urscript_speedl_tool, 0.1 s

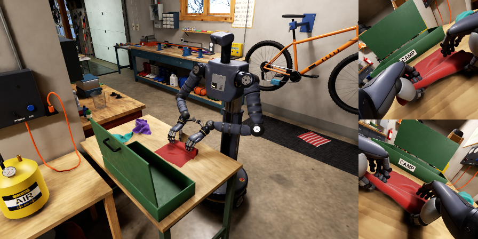R -44 895 1360, -10 90 -43, -63 -39 -67, 58, tips 15 10 124, 21 83 125, 4 83 125, -13 84 121, -28 86 109. L 49 893 1266, -35 93 -10, 75 34 57, 22, tips 15 -28 124, 21 -65 125, 4 -65 125, -13 -66 121, -28 -67 110. Base. Camera 926, -1 46 89, 100 2 0

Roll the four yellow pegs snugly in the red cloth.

speedl(in_tool([0.000, 0.000, 0.000, 0.00, 0.00, 0.00]), a=5) # right
rq_move(101) # right
set_thumb([0.000, 0.000, 0.000]) # right
set_index([0.000, 0.000, 0.000]) # right
set_middle([0.000, 0.000, 0.000]) # right
set_ring([0.000, 0.000, 0.000]) # right
set_little([0.000, 0.000, 0.000]) # right
speedl(in_tool([0.000, 0.000, 0.000, 0.00, 0.00, 0.00]), a=5) # left
rq_move(197) # left
set_thumb([0.000, 0.000, 0.000]) # left
set_index([0.000, 0.000, 0.000]) # left
set_middle([0.000, -0.001, 0.010]) # left
set_ring([0.000, 0.000, 0.000]) # left
set_little([0.000, 0.000, 0.000]) # left
set_base([0.000, 0.000, 0.00])
